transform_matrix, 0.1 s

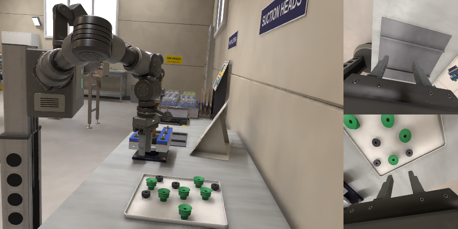R 412 -423 145, 0 0 -100, -48 -88 0, 40. L 528 390 167, 0 0 -100, 97 -25 0, 61. Base. Camera 328 -1397 450, 17 97 -18, 98 -16 7
right matrix: 0.878 -0.478 -0.002 0.412 -0.478 -0.878 -0.003 -0.423 -0.001 0.004 -1.000 0.145; gripper: 0.040
left matrix: 0.246 0.969 -0.004 0.528 0.969 -0.246 0.000 0.390 0.000 -0.004 -1.000 0.167; gripper: 0.061
base: 0.000 0.000 0.000

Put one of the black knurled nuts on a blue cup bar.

right matrix: 0.998 -0.056 -0.001 0.433 -0.056 -0.998 -0.004 -0.399 -0.001 0.004 -1.000 0.121
left matrix: 0.245 0.970 -0.003 0.528 0.970 -0.245 0.000 0.390 -0.001 -0.003 -1.000 0.167
